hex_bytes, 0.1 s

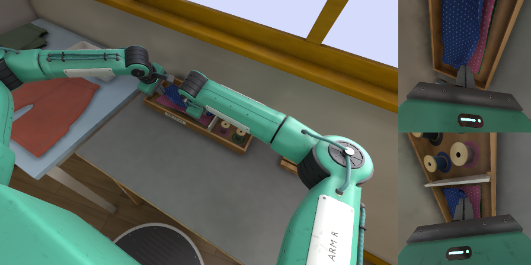R 54 549 471, 22 91 36, -47 42 -78, 2. L -124 550 573, 22 91 35, -48 41 -77, 1. Base. Camera 609, 5 83 56, 100 -6 0

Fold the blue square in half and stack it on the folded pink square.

80885C8217DD802805FFF80985D8197DE8007FEFBC800800800
